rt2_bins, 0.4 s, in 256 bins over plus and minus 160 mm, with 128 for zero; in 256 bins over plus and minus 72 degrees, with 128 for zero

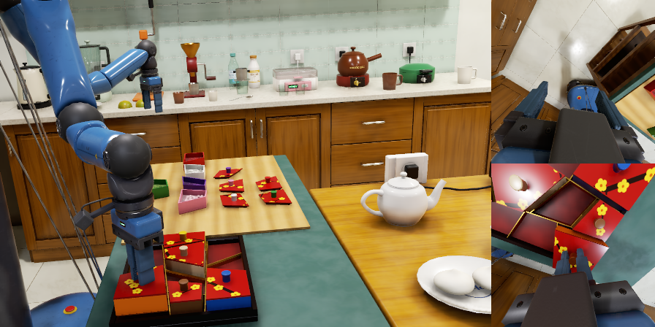R 47 -732 80, 0 0 -100, 12 -99 0, 16. L 555 298 168, 0 0 -100, 0 -100 0, 94. Base. Camera -232 -1492 531, 53 79 -31, 82 -57 -5

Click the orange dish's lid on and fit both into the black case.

0 128 128 113 128 128 128 255 128 128 128 128 128 128 0 128 128 128
